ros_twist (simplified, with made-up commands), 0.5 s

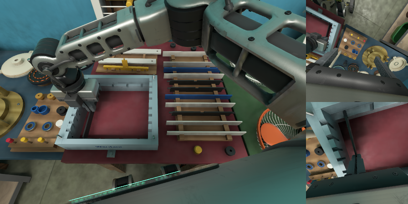R 383 135 40, 0 0 -100, -24 -97 0, 3. L 340 350 276, 0 0 -100, 0 100 0, 110. Base. Head -13 57. Camera 108 -16 440, 52 -12 -84, -23 -97 0

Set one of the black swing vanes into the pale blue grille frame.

right_twist: {linear: {x: 0.000, y: 0.000, z: -0.011}, angular: {x: 0.00, y: 0.01, z: 0.00}}
right_gripper: {position: 0.000}
left_twist: {linear: {x: 0.000, y: 0.000, z: 0.000}, angular: {x: 0.00, y: 0.00, z: 0.00}}
left_gripper: {position: 0.110}
cmd_vel: {linear: {x: 0.000, y: 0.000}, angular: {z: 0.000}}
head: {pan: 0.00, tilt: 0.00}
